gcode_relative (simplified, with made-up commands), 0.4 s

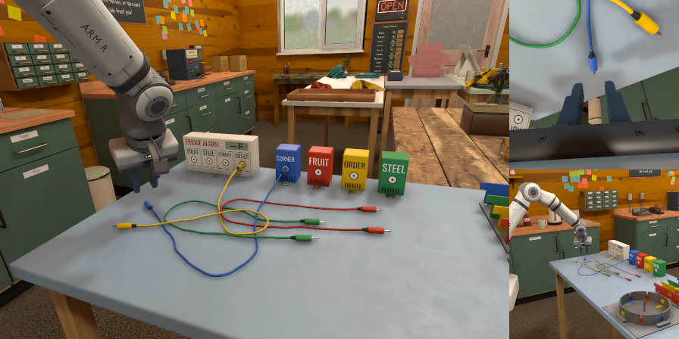R 594 355 61, 14 48 -86, -96 26 -1, 26. Camera 290 -189 312, 72 59 -37, 62 -78 -4

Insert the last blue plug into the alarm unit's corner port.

G91 G1 X0.1 Y0.3 Z-25.3
